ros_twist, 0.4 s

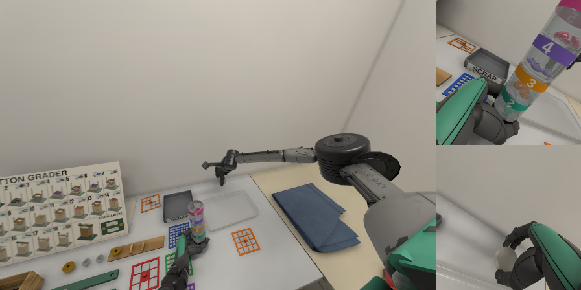R 618 -276 99, 0 -1 -100, 99 -16 0, 42, tips 15 17 124, 24 72 125, 7 75 125, -9 41 57, -22 41 51. L 416 -115 45, 30 -86 -40, -94 -33 0, 25, tips 15 -24 123, 24 -61 124, 6 -66 124, -11 -44 56, -22 -42 51. Base. Camera 104 -36 617, 80 -35 -48, -39 -92 2

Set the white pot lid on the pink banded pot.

right_twist: {linear: {x: -0.102, y: 0.083, z: 0.102}, angular: {x: 0.01, y: 0.00, z: 1.58}}
right_gripper: {position: 0.027}
right_thumb: {thumb_x: 0.000, thumb_y: 0.000, thumb_z: 0.000}
right_index: {index_x: 0.000, index_y: 0.000, index_z: 0.000}
right_middle: {middle_x: 0.000, middle_y: 0.000, middle_z: 0.000}
right_ring: {ring_x: -0.001, ring_y: 0.006, ring_z: -0.004}
right_little: {little_x: 0.000, little_y: 0.000, little_z: 0.000}
left_twist: {linear: {x: 0.000, y: 0.000, z: 0.000}, angular: {x: 0.00, y: 0.00, z: 0.00}}
left_gripper: {position: 0.010}
left_thumb: {thumb_x: 0.000, thumb_y: 0.000, thumb_z: 0.000}
left_index: {index_x: 0.000, index_y: 0.000, index_z: 0.000}
left_middle: {middle_x: 0.000, middle_y: 0.000, middle_z: 0.000}
left_ring: {ring_x: 0.000, ring_y: 0.000, ring_z: 0.000}
left_little: {little_x: 0.000, little_y: 0.000, little_z: 0.000}
cmd_vel: {linear: {x: 0.000, y: 0.000}, angular: {z: 0.000}}
